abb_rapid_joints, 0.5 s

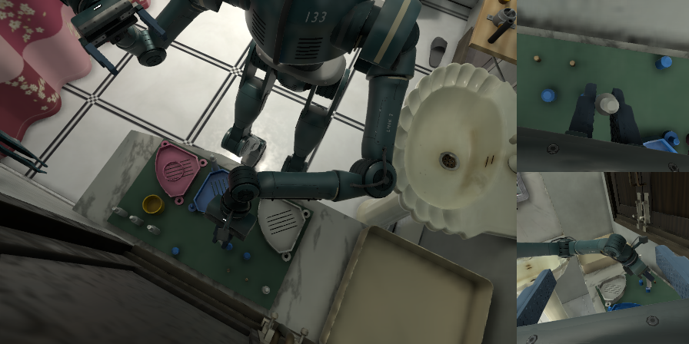R joints 29 31 25 124 -68 89 -18, 368 -214 409, 30 95 -7, 95 -30 0, 110. L joints 63 22 -67 89 -142 82 54, 588 70 108, 52 -4 -85, -9 -100 0, 16. Torso joints 370. Base. Camera 655 178 899, -33 -13 -94, -45 89 3
T_ROB_R: MoveAbsJ [29.0,31.3,25.3,124.4,-68.5,88.5,-18.3], vmax, fine, tool0;
T_ROB_R: g_MoveTo 110.0;
T_ROB_L: MoveAbsJ [62.6,21.6,-66.7,89.3,-141.6,82.4,54.1], vmax, fine, tool0;
T_ROB_L: g_MoveTo 16.1;
Set_torso [370.0];
Set_base [0.0,0.0,0.0];

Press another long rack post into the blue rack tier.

T_ROB_L: MoveAbsJ [62.1,8.9,-72.2,90.1,-147.5,89.5,66.8], vmax, fine, tool0;
T_ROB_L: g_MoveTo 0.5;
Set_base [-0.2,0.0,0.0];
